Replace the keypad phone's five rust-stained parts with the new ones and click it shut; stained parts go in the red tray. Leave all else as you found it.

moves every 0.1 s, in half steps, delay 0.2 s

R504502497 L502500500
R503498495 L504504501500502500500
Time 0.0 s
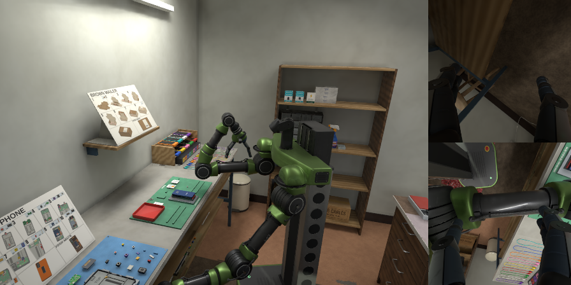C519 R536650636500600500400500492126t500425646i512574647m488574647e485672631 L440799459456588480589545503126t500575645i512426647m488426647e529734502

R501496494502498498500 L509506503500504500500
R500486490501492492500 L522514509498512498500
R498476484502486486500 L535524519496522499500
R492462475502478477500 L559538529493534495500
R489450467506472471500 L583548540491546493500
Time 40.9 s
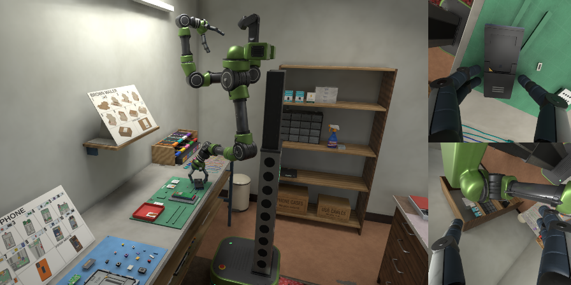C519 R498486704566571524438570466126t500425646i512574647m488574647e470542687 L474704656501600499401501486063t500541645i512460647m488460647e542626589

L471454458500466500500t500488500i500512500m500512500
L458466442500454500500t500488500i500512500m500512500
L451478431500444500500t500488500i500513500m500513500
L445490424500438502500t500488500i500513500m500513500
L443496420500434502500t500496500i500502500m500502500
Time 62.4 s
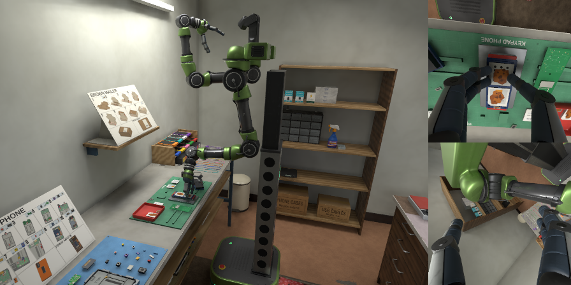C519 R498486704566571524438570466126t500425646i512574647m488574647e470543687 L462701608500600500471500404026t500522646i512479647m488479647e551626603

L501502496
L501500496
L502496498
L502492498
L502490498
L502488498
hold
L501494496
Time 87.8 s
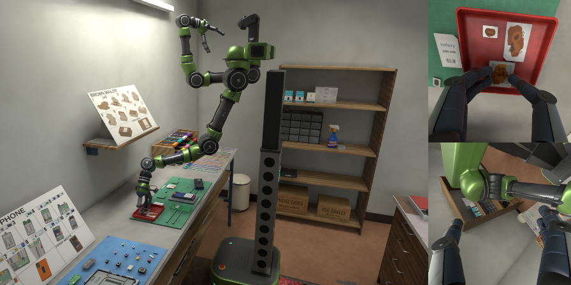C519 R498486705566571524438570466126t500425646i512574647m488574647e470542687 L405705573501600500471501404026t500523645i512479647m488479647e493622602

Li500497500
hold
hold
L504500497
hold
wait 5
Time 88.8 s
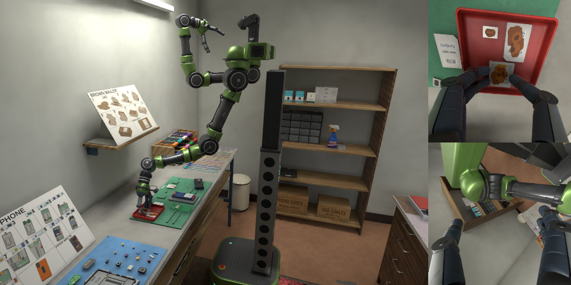C519 R498486704566571524438570466126t500425646i512574647m488574647e470542687 L405705573501600500471501404031t500525645i512476646m488476646e493623603

L504500497
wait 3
L502494498
L502484500t500497500i500504500m500504500
L507472505500498500500t500489500i500512500m500512500
L517464516t500489500
L534462535500496500500t500499500i500501500m500501500
L549464555500494500500t500496499i500504499m500504499
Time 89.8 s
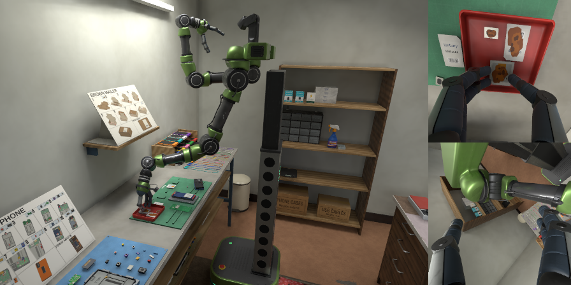C519 R498486704566571524438570466126t500425646i512574647m488574647e470542687 L405703574501600500471500404024t500521645i512480647m488480647e494623603

L567474577500492500500t500499500i500501500m500501500
L577486591500490500500t500495499i500505499m500504499
L585496600500490500500t500493498i500506498m500505498
L587500604502488500500t500498500i500502500m500502500
L587502604502488500500
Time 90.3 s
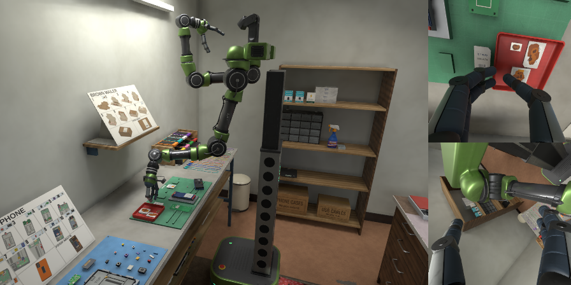C519 R498486704566571524438570466126t500425646i512574647m488574647e470543687 L415696586500600500475500403010t500514645i512487646m488487646e507627607

L587502602502490500500t500498500i500502500m500502500
L579502591502490500500t500501500i500500501m500499500
L569504578502492500500t500497499i500503499m500502499
L549506555t500501500i500499500m500500501
L532508535500496500500t500497499i500503499m500503499
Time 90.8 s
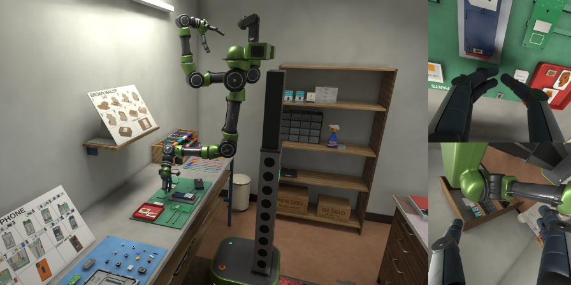C519 R498486704566571524438570466126t500425646i512574647m488574647e470543687 L431696607500600500482500402003t500510644i512490646m488490646e522629610

Lt500494498i500505498m500505498
L507506507m500505498
Lt500504502i500497501m500497501
Lm500496502
Li500496502m500496502
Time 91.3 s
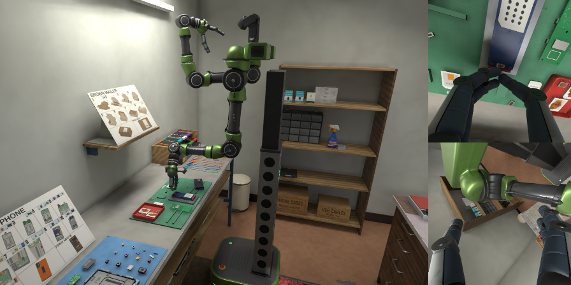C519 R498486704566571524438570466126t500425646i512574647m488574647e470542687 L438696615499600499485499401000t500505643i512494644m488494644e526629609

hold
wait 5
L503504495
L505506495
L507510495
L509512494
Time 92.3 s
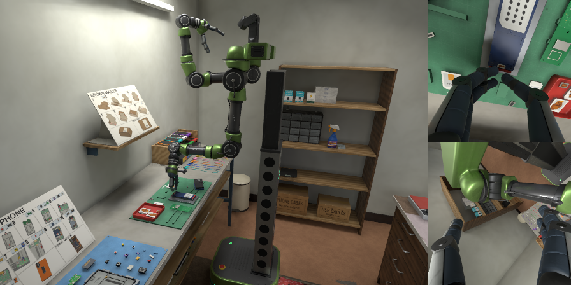C519 R498486704566571524438570466126t500425646i512574647m488574647e470542687 L438697615500600500485500401005t500511645i512490646m488490646e526629609

L509516494
L507516495
L505516495
L504514497
L504510497
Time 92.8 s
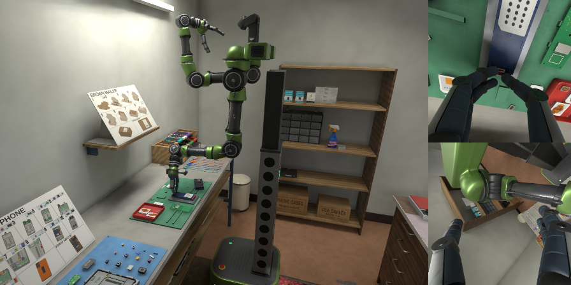C519 R498486704566571524438570466126t500425646i512574647m488574647e470542687 L439699614500600500485500401005t500511645i512490646m488490646e527629609

L502508498
hold
hold
hold
Lt500496500i500505500m500504500
